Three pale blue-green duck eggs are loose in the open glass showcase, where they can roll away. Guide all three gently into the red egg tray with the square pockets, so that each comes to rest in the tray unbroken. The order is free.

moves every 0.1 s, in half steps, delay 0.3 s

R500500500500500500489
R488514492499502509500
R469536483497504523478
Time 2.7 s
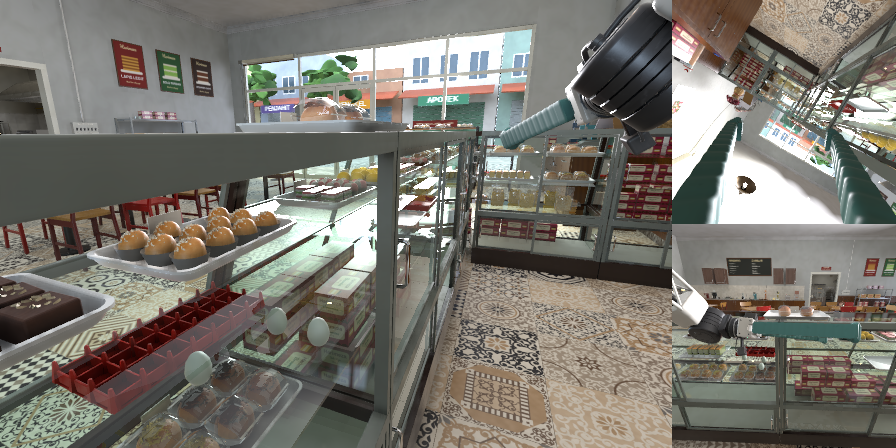C515 R617491442541507591416540535190e622393269

R454554474495504535500
R450558469492504538468
R449558467492506538500
R449558467492506538460
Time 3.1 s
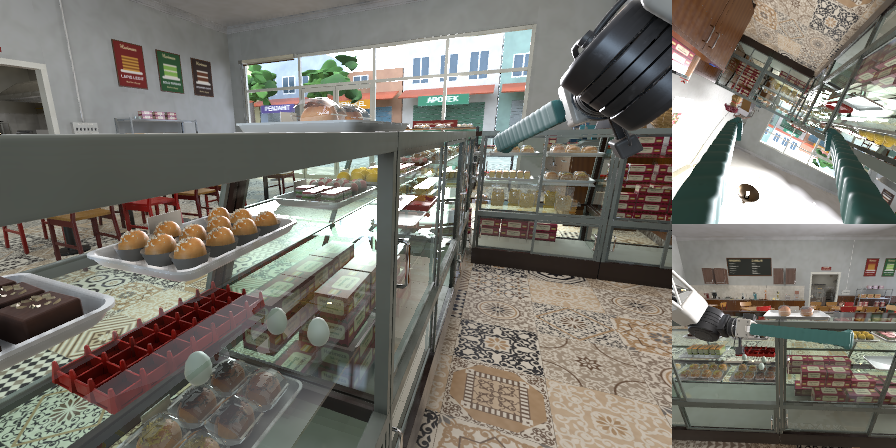C515 R611498439542514590411528537190e620393269

R449558467490506539464
R450556465489506540462
R450554465489506540500
R453554466488506538470
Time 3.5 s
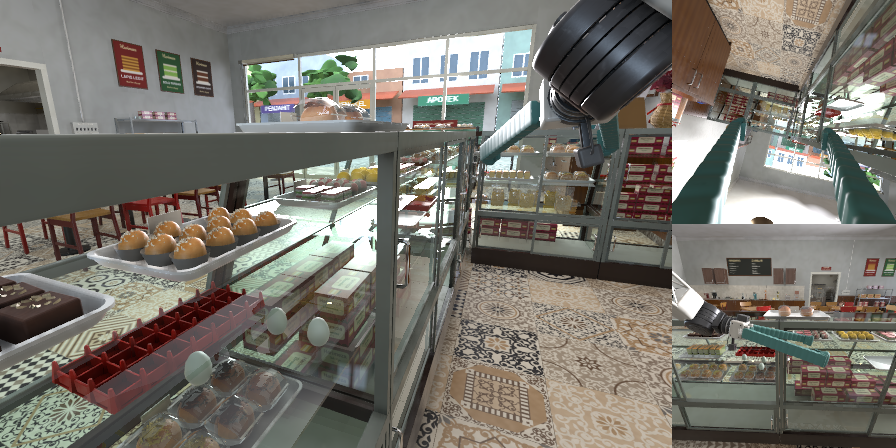C515 R600510432540529587409505540166e619393267

R453552466488506538500
R451550467488506538478
R451548467488506538500
R453548466486506539486
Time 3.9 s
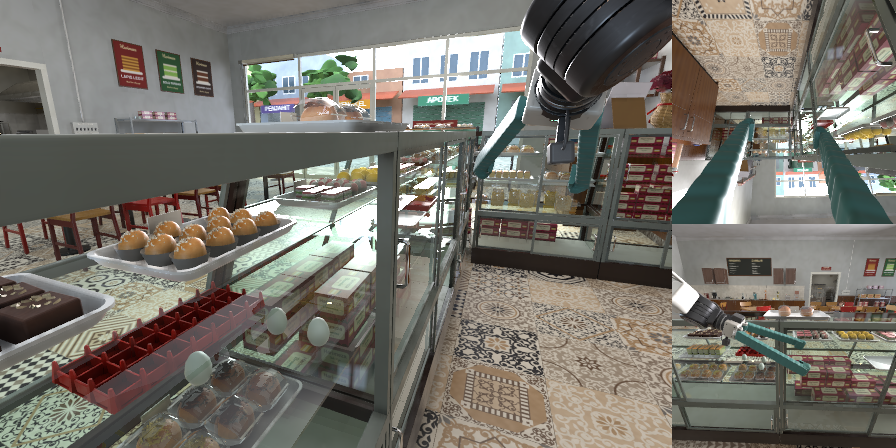C515 R590521424534545583413482546130e620392264

R453546466487504540500
R451544467486504539485
R452544468486506539500
R452542468486506539485
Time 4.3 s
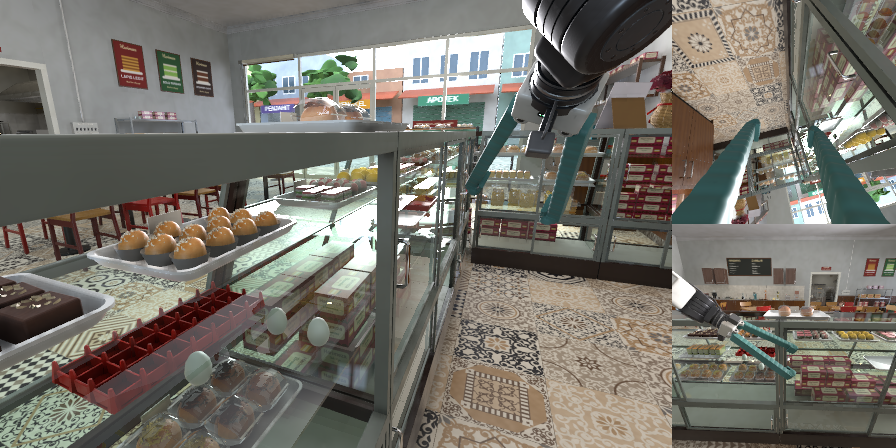C515 R579532417524559577423463552107e623392260

R454540468488506538500
R451542467488504538484
R451544467486504539500
R453544466485506537493
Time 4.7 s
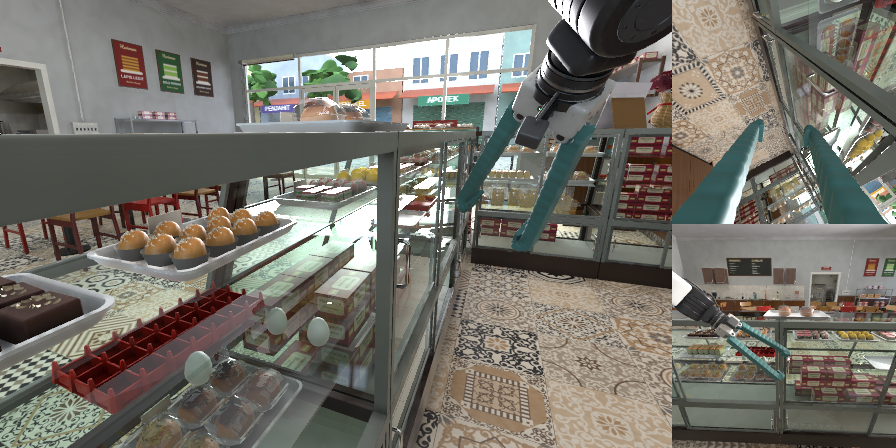C515 R569540410510569571438448559087e627391257

R453546466485506537500
R450546465483506538500
R450546465483508538500
R450550465483508536500
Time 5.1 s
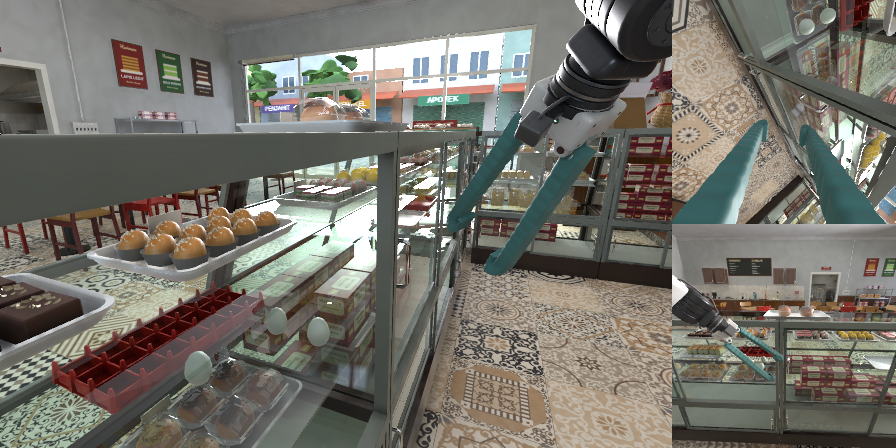C515 R558550403494576565457439567075e629391256

R450550465483508536500
R450548465483508536500
R446552464483508536500
R444550465483510536500
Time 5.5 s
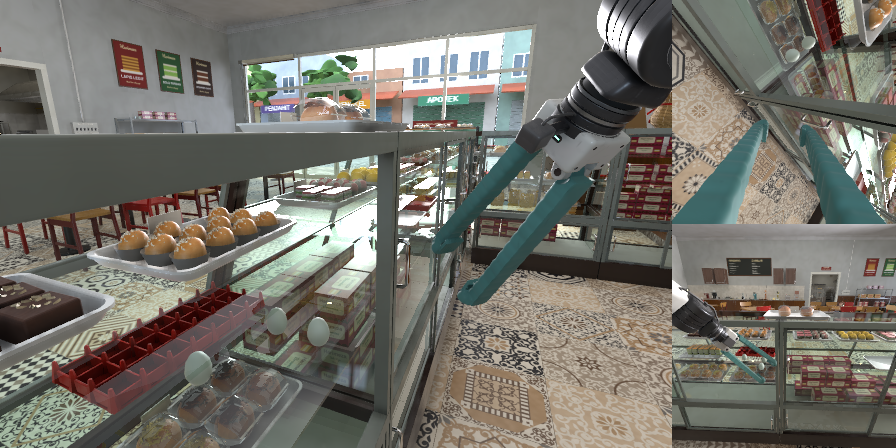C515 R548559396478579557478439576075e628391258

R441550469482510534500
R438548472482508534500
R435544475482508534500
R433536481480508535500
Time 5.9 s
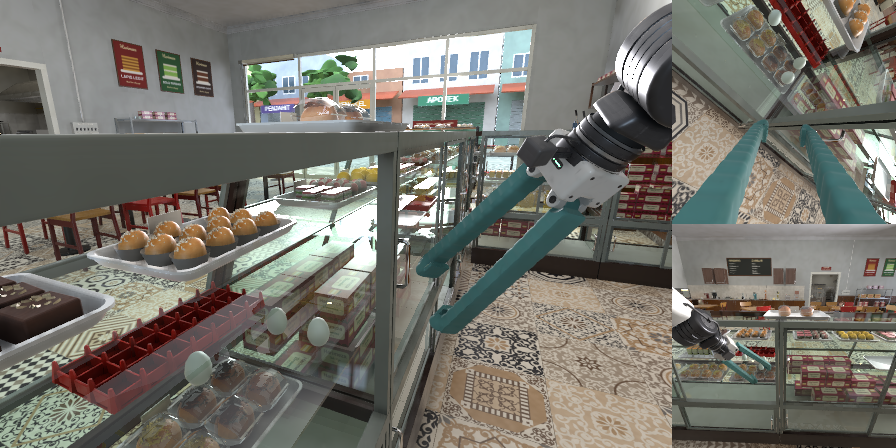C515 R536568390462577551499445583075e625392264

R429530491480508535500
R426524501482508534500
R421516510483508536500
R417510520483508536500
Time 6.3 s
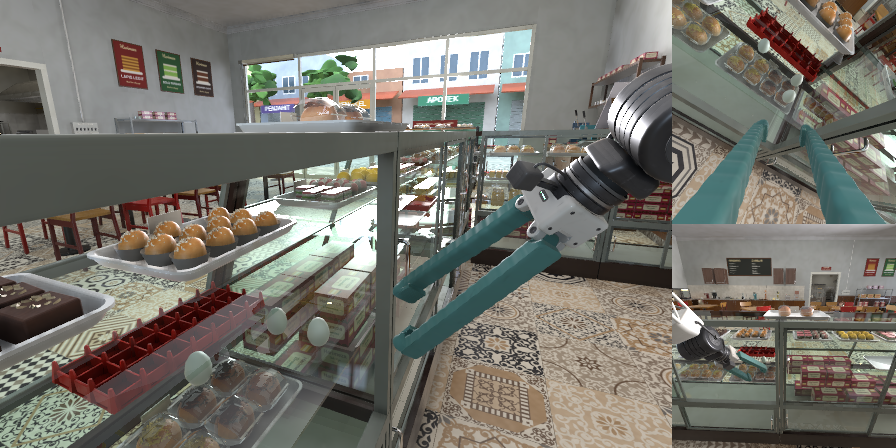C515 R522576387447573544517459589075e617394277

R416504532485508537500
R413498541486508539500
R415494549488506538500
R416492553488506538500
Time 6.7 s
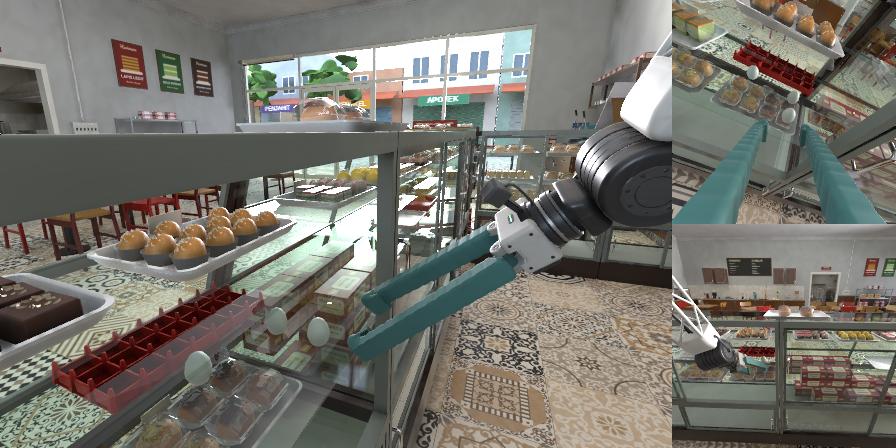C515 R505578390433563540532476592075e608400294

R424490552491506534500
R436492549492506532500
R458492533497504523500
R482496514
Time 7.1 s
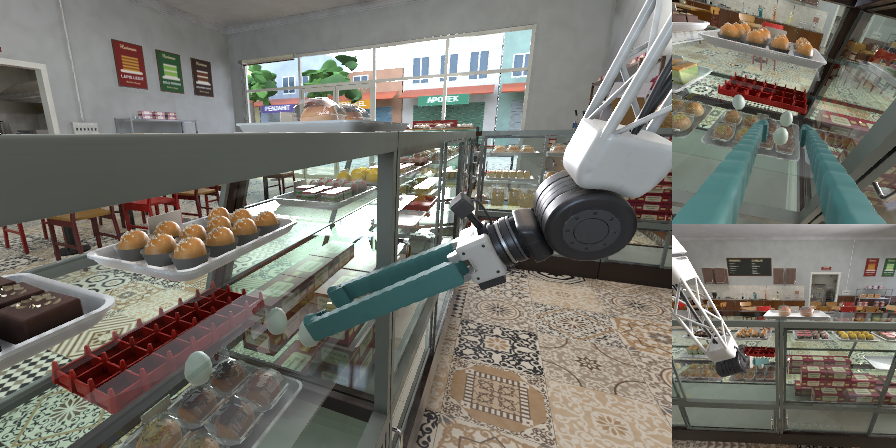C515 R487577401421548539541494591075e597409314

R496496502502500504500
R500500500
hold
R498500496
